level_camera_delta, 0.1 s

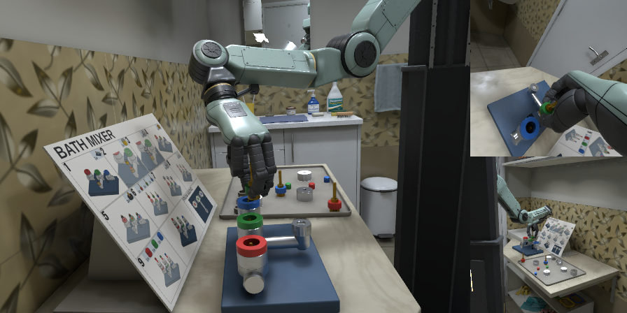R 18 196 586, 1 100 1, 42 0 -91, 23, tips 20 35 148, 31 78 150, 8 77 149, -14 51 67. Base. Camera 337, -2 23 97, 100 7 0

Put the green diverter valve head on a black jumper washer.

R493502467499490500485t501510498i499494498m500496498r500500500
